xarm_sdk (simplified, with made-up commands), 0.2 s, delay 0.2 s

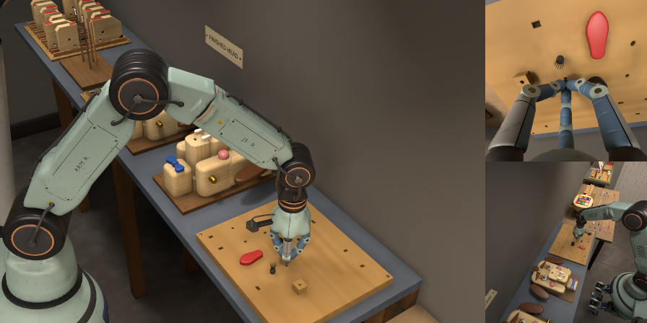R 467 -168 35, 0 0 -100, 57 82 0, 3, tips 0 -10 146, 8 4 146, -8 5 147. Base. Camera -16 -933 957, 35 73 -59, 91 -42 2
arm.set_servo_cartesian([467.3, -167.5, 34.7, -180.0, 0.3, 145.2])
arm.set_gripper_position(16)
arm.move_thumb(0.0, -9.6, 146.0)
arm.move_index(8.0, 4.5, 146.3)
arm.move_middle(-8.1, 4.6, 146.5)
base.move(0.0, 0.0, 0.0)

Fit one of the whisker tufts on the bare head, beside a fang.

arm.set_servo_cartesian([465.7, -139.4, 99.9, -180.0, 0.2, 145.2])
arm.set_gripper_position(0)
arm.move_thumb(0.0, 0.1, 140.8)
arm.move_index(-5.1, -3.0, 138.2)
arm.move_middle(4.9, -3.0, 138.3)
